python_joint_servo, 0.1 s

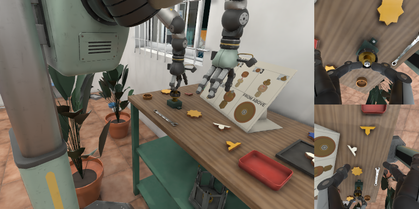R joints 127 51 -129 126 -70 13 -19, 433 -266 194, 0 0 -100, -100 1 0, 80, tips 0 -50 145, 23 102 129, 0 48 147, -23 102 129. L joints 113 3 -134 96 -45 19 -158, 520 27 95, 0 0 -100, -93 -36 0, 18, tips 0 19 129, 23 -103 129, 0 -16 130, -23 -103 129. Torso joints 798. Base. Camera -138 -559 401, 61 68 -41, 75 -66 4
right.servo_j([2.218, 0.889, -2.244, 2.206, -1.218, 0.225, -0.339])
right.gripper.move(0.080)
right.move_thumb(0.000, -0.050, 0.145)
right.move_index(0.023, 0.102, 0.129)
right.move_middle(0.000, 0.048, 0.147)
right.move_ring(-0.023, 0.102, 0.129)
left.servo_j([1.971, 0.053, -2.342, 1.668, -0.793, 0.325, -2.753])
left.gripper.move(0.018)
left.move_thumb(0.000, 0.019, 0.129)
left.move_index(0.023, -0.103, 0.129)
left.move_middle(0.000, -0.016, 0.130)
left.move_ring(-0.023, -0.103, 0.129)
torso.move(0.798)
base.move(0.000, 0.000, 0.000)

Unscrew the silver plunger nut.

right.gripper.move(0.079)
right.move_thumb(0.000, -0.049, 0.145)
left.servo_j([1.970, 0.053, -2.339, 1.666, -0.797, 0.326, -2.742])
left.gripper.move(0.011)
left.move_thumb(0.000, 0.014, 0.129)
left.move_index(0.023, -0.102, 0.128)
left.move_middle(0.000, -0.013, 0.130)
left.move_ring(-0.023, -0.102, 0.128)
